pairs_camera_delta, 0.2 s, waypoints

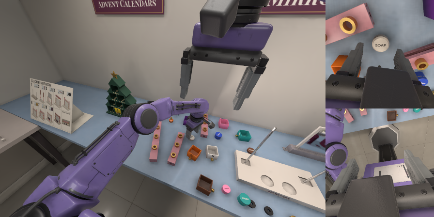R 97 -26 244, 0 78 62, 93 24 -30, 94. L 180 152 716, 0 78 62, 79 -38 48, 64. Base. Camera 1470, 0 -78 -62

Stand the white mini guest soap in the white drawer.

R: position x=+0 y=+0 z=+0 | L: position x=+0 y=+18 z=+17 rotation rx=+0.1 ry=+0.1 rz=+0.0 | base forward=+0 left=+0 turn_left=+0.0
